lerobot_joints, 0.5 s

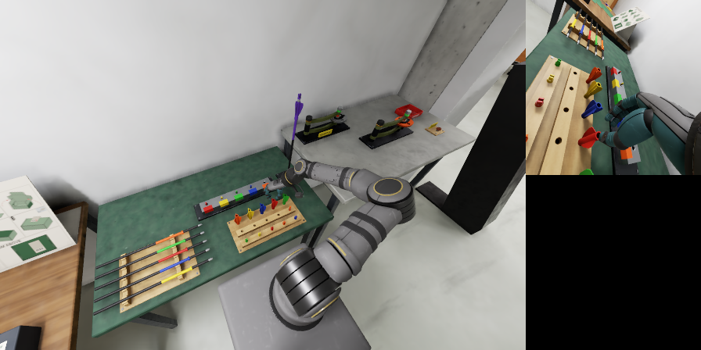R joints 85 73 62 105 -38 39 -71, 434 -129 99, 0 0 -100, 56 83 0, 18, tips 13 24 105, 20 55 106, 6 55 105. Torso joints 588. Base. Camera 9 124 825, 59 -28 -76, -43 -90 0
{"j1.pos": 85.1, "j2.pos": 73.5, "j3.pos": 62.4, "j4.pos": 104.7, "j5.pos": -37.7, "j6.pos": 38.5, "j7.pos": -71.5, "grip.pos": 23, "thumb_x.pos": 12.8, "thumb_y.pos": 23.9, "thumb_z.pos": 104.7, "index_x.pos": 20.4, "index_y.pos": 54.9, "index_z.pos": 105.8, "middle_x.pos": 5.7, "middle_y.pos": 54.8, "middle_z.pos": 105.1, "t1.pos": 588.2, "forward.pos": 0.0, "left.pos": 0.0, "turn_left.pos": 0.0}

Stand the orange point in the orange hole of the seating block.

{"j1.pos": 93.1, "j2.pos": 81.5, "j3.pos": 58.3, "j4.pos": 97.8, "j5.pos": -39.7, "j6.pos": 44.0, "j7.pos": -84.5, "grip.pos": 23, "thumb_x.pos": 12.8, "thumb_y.pos": 24.5, "thumb_z.pos": 104.8, "index_x.pos": 20.4, "index_y.pos": 55.0, "index_z.pos": 105.8, "middle_x.pos": 5.7, "middle_y.pos": 54.9, "middle_z.pos": 105.1, "t1.pos": 587.5, "forward.pos": 0.0, "left.pos": 0.0, "turn_left.pos": 0.0}
